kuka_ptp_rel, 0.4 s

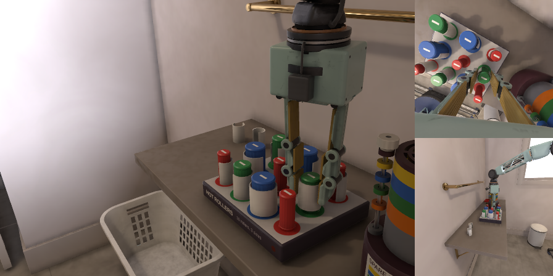R joints 19 70 42 0 68 -39, 1051 -350 92, 0 0 -100, 34 -94 0, 40. Torso joints 153. Camera 635 -748 439, 44 80 -41, 86 -51 -7

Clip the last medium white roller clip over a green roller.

PTP_REL {A1 0.04, A2 0.16, A3 0.17, A4 0.00, A5 -0.33, A6 -0.04}
GRIP(29.1)
